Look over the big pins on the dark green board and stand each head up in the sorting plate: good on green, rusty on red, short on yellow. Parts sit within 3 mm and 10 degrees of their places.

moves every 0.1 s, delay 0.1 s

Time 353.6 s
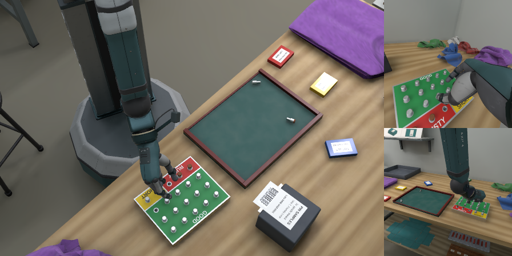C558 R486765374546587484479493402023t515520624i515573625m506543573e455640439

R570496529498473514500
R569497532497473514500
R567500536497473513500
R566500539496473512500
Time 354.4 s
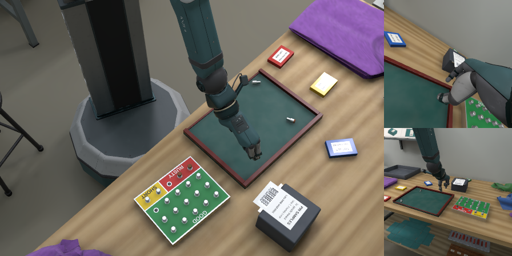C558 R538765402514599499555491417023t515521624i515573625m506543574e484638456

R553507554494473511500
R551510555494473510500
R544515552494475508500
R535517545495480507500
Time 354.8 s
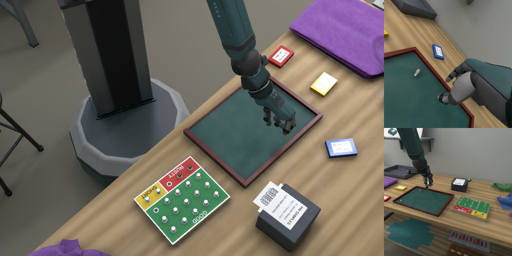C558 R558768423500600494583497445023t515521624i515573625m506543574e495641467

R521516529497488504500
R509511513499495501500
hold
hold
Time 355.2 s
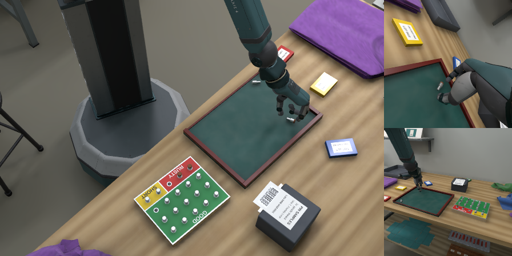C558 R568774435495599488593500463023t515521624i515573625m506543574e500648474

hold
hold
R503505499
R506509498
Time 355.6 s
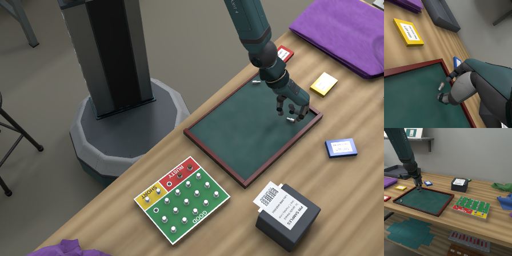C558 R568774435495599488593500463023t515521624i515573625m506543574e501648474

R505510498
R502508499
hold
hold
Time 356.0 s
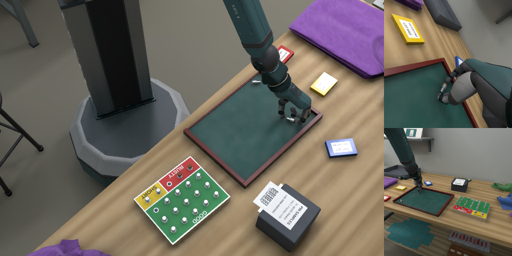C558 R570778434495599488593500463023t515521624i515573625m506543574e501653474

hold
Rt500505500i500495500
hold
hold
Rt500504500i500495500
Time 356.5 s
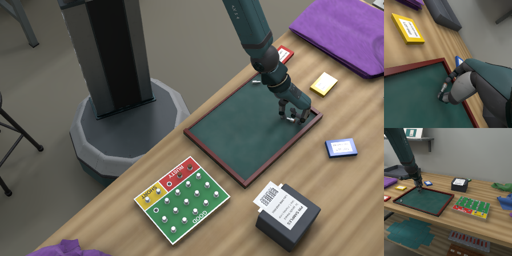C558 R570778434495599488593500462018t515524624i515570625m506543574e501653474

Rt500504500i500495500
Rt500504500i500495500
Rt499500500i500498500
Rt500500499i500498499
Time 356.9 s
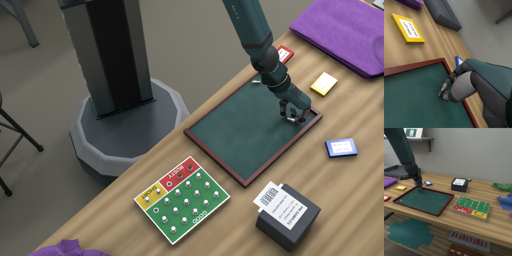C558 R570778434495599488593500462013t515527624i515567626m506543574e501653474

R499501500499499501500m500500499
R500501501495492502500t500502500i500497500
R500501502489485503500i500497500
R499502504481476504500m500500499
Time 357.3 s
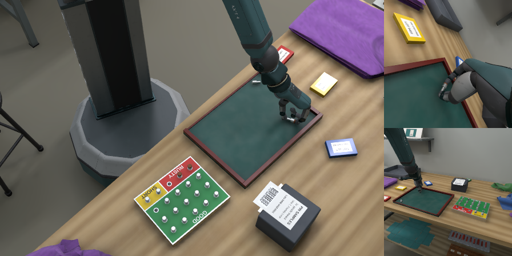C558 R570778434495599485594500466014t515526624i515566625m506543573e501653474

R499503505476472504500
R498503504478476503500
R498503502484484501500
R499502501491491500500
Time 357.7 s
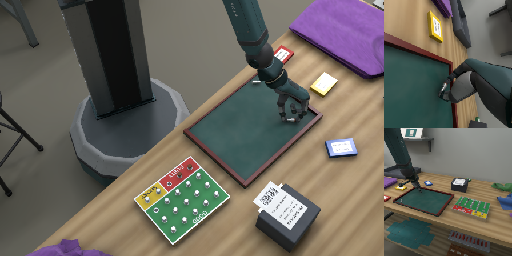C558 R569778435500590457600500499013t515527625i515566626m506543572e502653476

hold
hold
R500500500500500500500i500499500
R500499500t500501500
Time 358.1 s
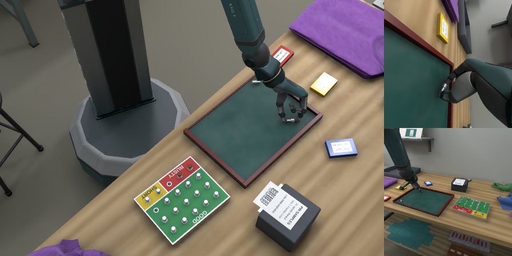C558 R569778435503586450600500507013t515527625i515566626m506543572e502653477

R500493500t500499500i500501500
R500488500t500496500i500503500
R500489500t500494500i500505500
Ri500507500m500500501
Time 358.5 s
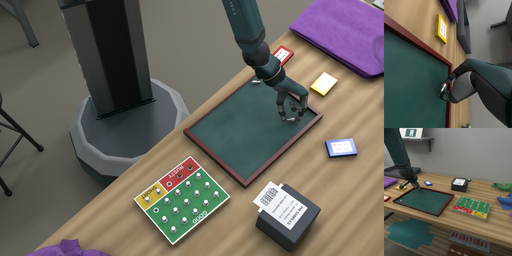C558 R569776435503586450600500507015t515525625i515567626m506543572e502651477

Ri500504500
Rm500500502
R500500500501501499500t501508500i500493500
R500498500503504497500t501507500
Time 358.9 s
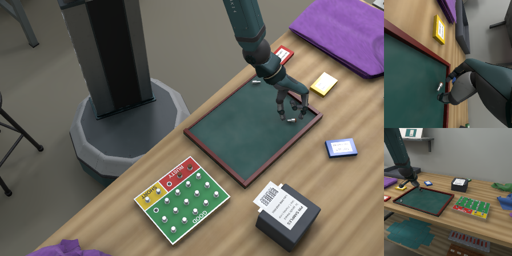C558 R569775435503587450600500507022t514521625i515573626m506543573e502650477

R500497499507509494500t500507499i500493499
R500496497513517489500t500502499i500496499
R500496496520525484500t500502499i500497499m500500499
R500497496525530479500t500499500i500499500m500501500
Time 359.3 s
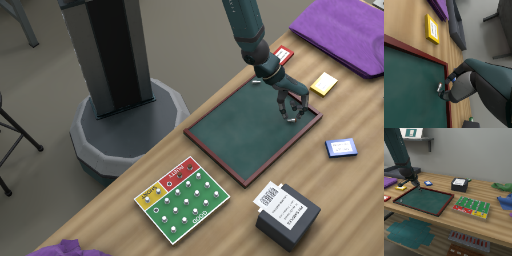C558 R569774435505591458599492494011t515528624i515565625m506543574e502649476

R499498495527532477500t500499500m500500499
R497500495528532476500t500499500
R497501496529532475500m500500499
R496502497529531474500
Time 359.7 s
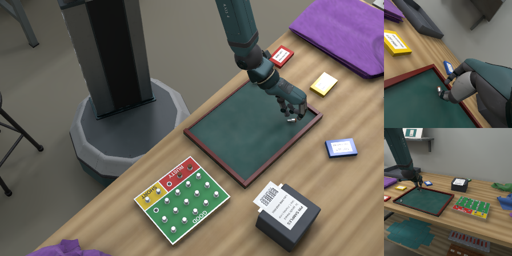C558 R570773434523597488581475447011t515528624i515565625m506543573e500650473

R496503497529530473500
R496504497530529472500
R496506498530527473500
R497505498523520478500
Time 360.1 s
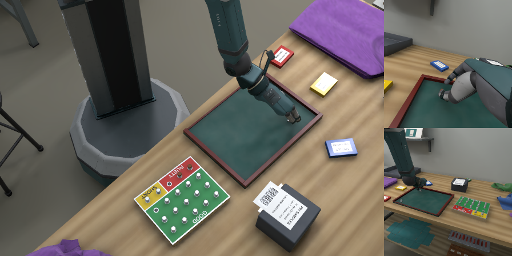C558 R570774434557582510540483410011t515528624i515564625m506544573e499656471

R498505498516513485500
R498507499508507492500
R499509499
R499509500
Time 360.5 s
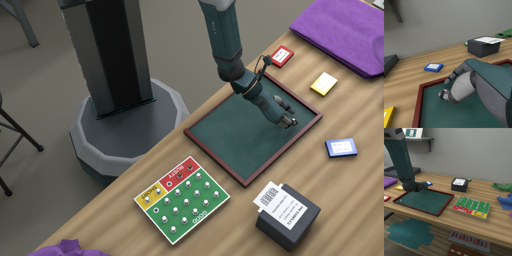C558 R570775434576564514518499402011t515528624i515564625m506544573e498662471

R500507499500500500500
hold
hold
hold
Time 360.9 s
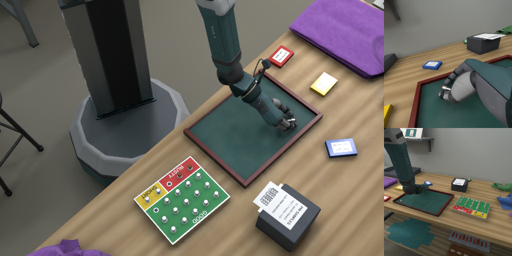C558 R570778434577563513517500401011t515528624i515564625m506544573e498665471

hold
R500500500t500503500i500496500m500500502
hold
Rt500503501i500495500
Rt500503501i501495500
Rt500504500i501495500
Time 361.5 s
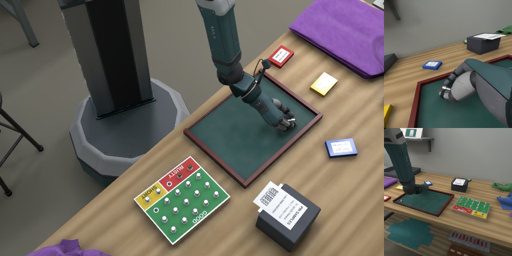C558 R570778434577563513517500402007t515530624i516561625m506543574e498665471

Rt500505500i501495500
Rt499506500i500495500
Rt500501499i500499499m500500499
R500500500500499502500
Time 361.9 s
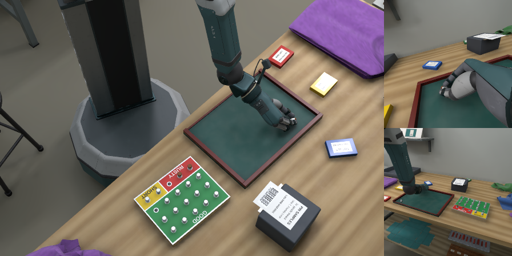C558 R570778434577563513517500402002t515534625i516556626m506543575e498665471

R501499500498496509500m500500498
R503498499496491517500
R505497499492484526500
R506496499489478531500t499501500
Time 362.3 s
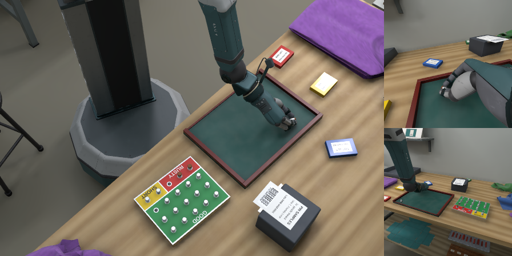C558 R570778434568572516523500403002t516533624i516557625m506544573e498661471

R506496500487473531500
R506497501485470528500
R505498503483467524500
R504499503482466520500
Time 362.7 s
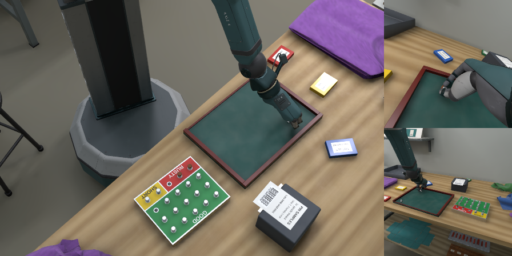C558 R571778434526595517556499417002t516533624i516557625m506544573e499654472

R504499504480465517500
R503500504479464514500
R502500505476464511500
R500501506475465508500
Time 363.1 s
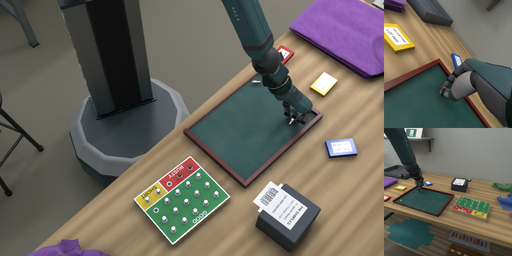C558 R571778434498600495589500454003t515533624i516557625m506544573e501654474

R499502506473467505500
R498503506470468503500
R497504506467470499500
R496505505467474497500
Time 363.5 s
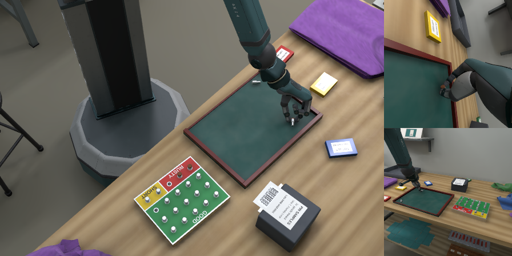C558 R571778435501590456600499500002t515533624i516557625m506544573e502654477

R496505504472482495500
R497504502479488495500
R498502501488494497500
hold
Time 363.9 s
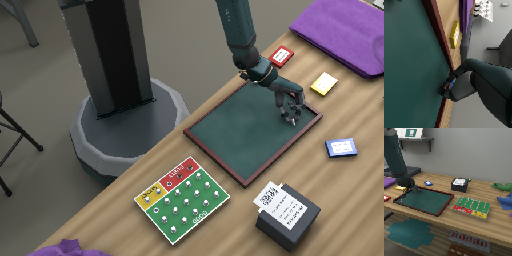C558 R571778436520568430596500527003t515533624i516557625m506544573e503659478

hold
R499502500498500497500i500499500
R499504501496499494500t500501500
R499504501496499495500t500499500i500501500
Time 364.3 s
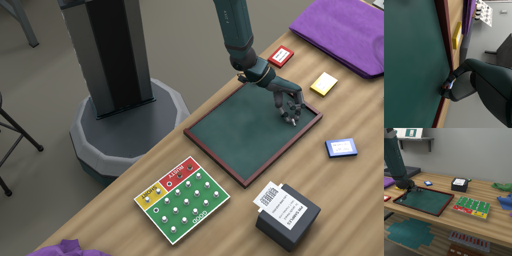C558 R571779436524562425595499531003t515533624i516557625m506544573e503661479

Rt500498500i500502500
R500502500500500500500
hold
Rt501499500i500502500
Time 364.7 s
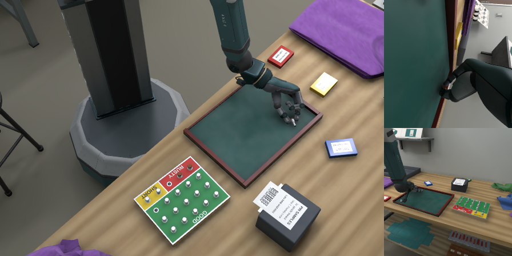C558 R571779436528558423595496531004t514531624i516557625m506544573e503664479

Rt501505500i500497501m500500502
hold
Ri500496500
Rt501503499
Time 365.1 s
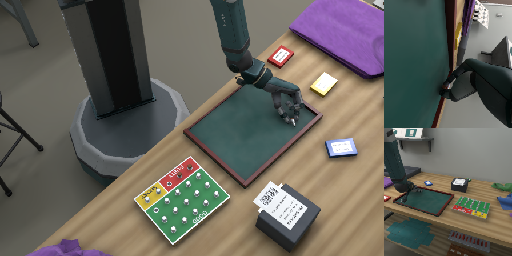C558 R570779436528558423595496531002t514533625i516557626m506543574e503663479

Rt502507498i501494497m500500498
Rt502511497i502490496m500500497
Rm500500497
Rt502511497i502489496m500500497
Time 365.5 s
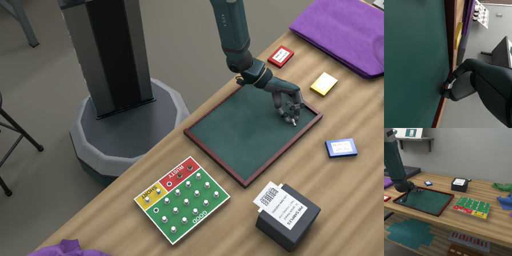C558 R571779436528558423595496531001t514534624i516556625m506544573e503663479

Rm500500497
Rm500500497
hold
Rm500500497
R500498500
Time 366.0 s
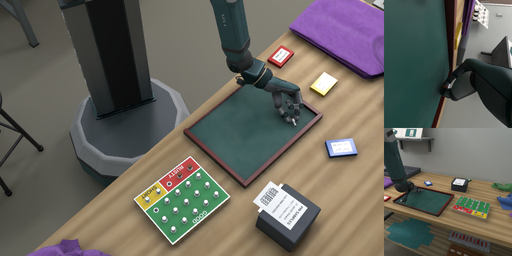C558 R571779436528558423595496531001t514534624i516556625m506544569e503663479

R500494500
R500487499502501499500t501509498i501491497m500500497
R500482499506503498500t501506498i501494498
R502480498515509495500t501505499i501495499m500501499
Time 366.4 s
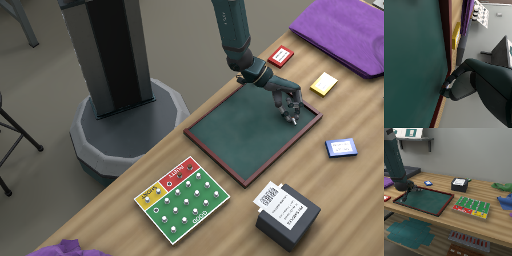C558 R571777436527559424595496531001t514534624i516556625m506544566e503661479

R503480496523514491500m500500501
R503482494529519489500
R503484493532521488500m500500502
R503486492532522487500
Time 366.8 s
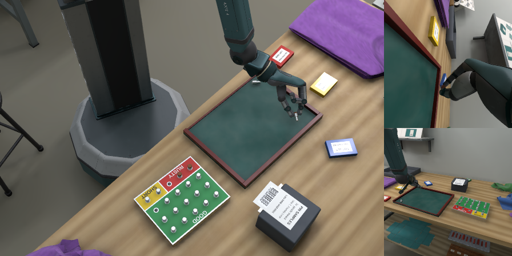C558 R571769435523576439597479510002t514533625i516556626m506544565e503651477

R502488492532523487500
R501490491531524487500i501494498
R499491490531525487500
R498493490530525486500
